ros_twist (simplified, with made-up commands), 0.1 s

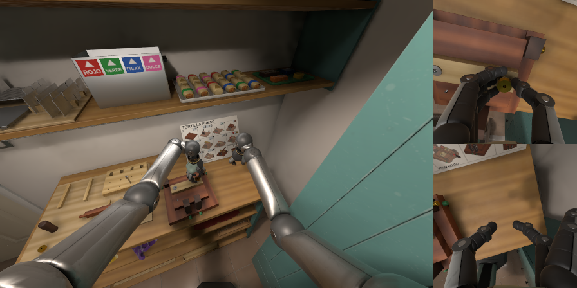R 701 -132 173, 30 -4 -95, 14 -99 8, 27, tips 0 -23 145, 23 101 130, 0 22 147, -23 101 131. L 646 114 111, 2 0 -100, 49 -87 1, 23, tips 0 19 145, 23 -5 143, 0 -22 147, -23 -17 147. Base. Head 0 41. Camera 142 0 810, 75 0 -66, 0 -100 0

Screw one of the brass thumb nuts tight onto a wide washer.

right_twist: {linear: {x: 0.000, y: 0.000, z: 0.000}, angular: {x: 0.00, y: 0.00, z: 0.00}}
right_gripper: {position: 0.027}
right_thumb: {thumb_x: 0.000, thumb_y: 0.000, thumb_z: 0.000}
right_index: {index_x: 0.000, index_y: 0.000, index_z: 0.000}
right_middle: {middle_x: 0.000, middle_y: 0.000, middle_z: 0.000}
right_ring: {ring_x: 0.000, ring_y: 0.000, ring_z: 0.000}
left_twist: {linear: {x: -0.012, y: 0.008, z: -0.003}, angular: {x: -0.05, y: -0.04, z: 1.94}}
left_gripper: {position: 0.035}
left_thumb: {thumb_x: 0.000, thumb_y: 0.040, thumb_z: 0.004}
left_index: {index_x: 0.000, index_y: -0.067, index_z: 0.016}
left_middle: {middle_x: 0.000, middle_y: -0.022, middle_z: 0.000}
left_ring: {ring_x: 0.000, ring_y: -0.029, ring_z: 0.000}
cmd_vel: {linear: {x: 0.000, y: 0.000}, angular: {z: 0.00}}
head: {pan: 0.00, tilt: 0.00}
